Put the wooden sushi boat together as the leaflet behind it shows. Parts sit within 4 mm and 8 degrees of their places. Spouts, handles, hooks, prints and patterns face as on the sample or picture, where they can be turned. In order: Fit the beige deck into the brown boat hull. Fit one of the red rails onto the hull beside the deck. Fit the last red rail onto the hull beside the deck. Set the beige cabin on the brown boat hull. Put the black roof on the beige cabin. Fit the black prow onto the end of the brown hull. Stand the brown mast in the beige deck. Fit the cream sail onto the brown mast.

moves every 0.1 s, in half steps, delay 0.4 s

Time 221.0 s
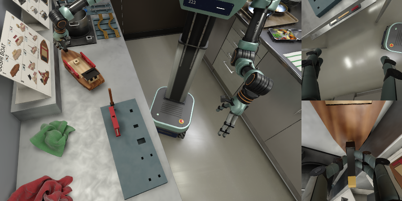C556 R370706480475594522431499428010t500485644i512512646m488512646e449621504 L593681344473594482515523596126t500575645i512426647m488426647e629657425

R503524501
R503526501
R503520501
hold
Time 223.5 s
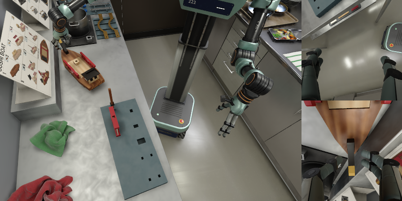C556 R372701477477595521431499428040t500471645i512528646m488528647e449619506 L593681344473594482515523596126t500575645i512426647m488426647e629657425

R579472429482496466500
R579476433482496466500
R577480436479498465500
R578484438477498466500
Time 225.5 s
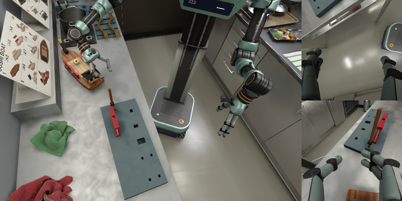C556 R452690412566557452439504421041t500470646i512529646m488528647e456632503 L593681344473594482515523596126t500575645i512426647m488426647e629657425

R549510471493502492500
R530504483496502495500
R515498494497500499500
R506498500
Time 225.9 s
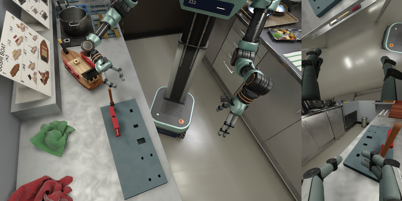C556 R468693402571542444438501422041t500470646i512529646m488528647e466644500 L593681344473594482515523596126t500575645i512426647m488426647e629657425

hold
hold
hold
hold
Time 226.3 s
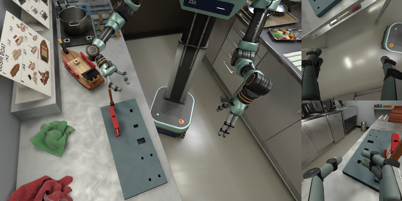C556 R475695397572537442437501422041t500470646i512529646m488528647e471648497 L593681344473594482515523596126t500575645i512426647m488426647e629657425

hold
R501500502
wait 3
B502502496
B507509486
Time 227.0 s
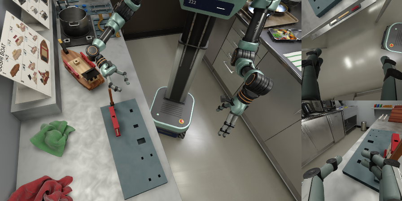C556 R475695397572537442437501422041t500470646i512529646m488528647e471648497 L593681344473594482515523596126t500575645i512426647m488426647e629657425

B515519471
B523529457
B530537443
B535543434
R504498498 B539547427
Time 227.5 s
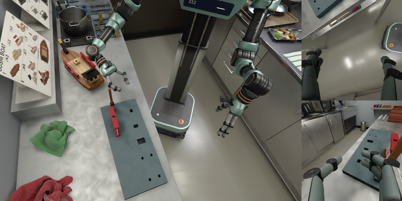C556 R474695398572537441436500423041t500470646i512529646m488528647e472648497 L591681343472594482517523596126t500575645i512426647m488426647e629657423

B542548424
B541547424
B539545427
B534541435
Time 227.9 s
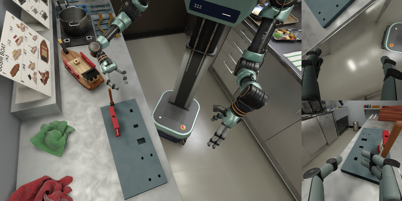C556 R472695400562537431425500433041t500470646i512529646m488528647e484649498 L579681328470594486531523592126t500575645i512426647m488426647e628657401

B529534446
B522526459
B514517473
B505508488
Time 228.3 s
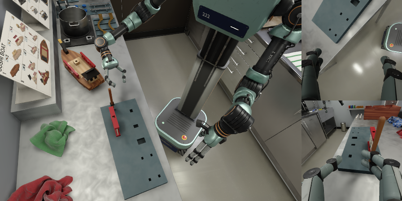C556 R468695403545537419413501451041t500470646i512529646m488528647e501648498 L557681310468594494550523584126t500575645i512426647m488426647e621657372

hold
hold
hold
hold
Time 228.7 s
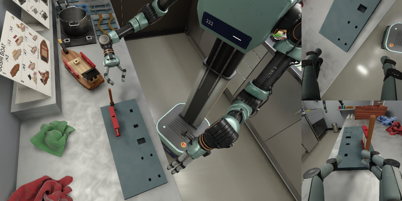C556 R467695405535538414408500462041t500470646i512529646m488528647e511648495 L544681302467594498559523577126t500575645i512426647m488426647e614658355

hold
hold
hold
hold
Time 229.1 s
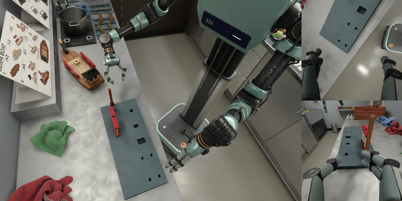C556 R466695407535537414407500463041t500470646i512529646m488528647e511648496 L543681303467594497560523576126t500575645i512426647m488426647e614658355

hold
hold
R495492489
R488488477
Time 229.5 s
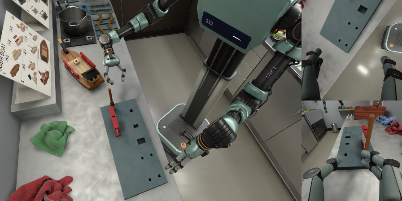C556 R466695406535537414407501463041t500470646i512529646m488528647e511648495 L542681302467594498560523576126t500575645i512426647m488426647e614657355

R476496456
R466510443
R467526440
R472536449501498502500
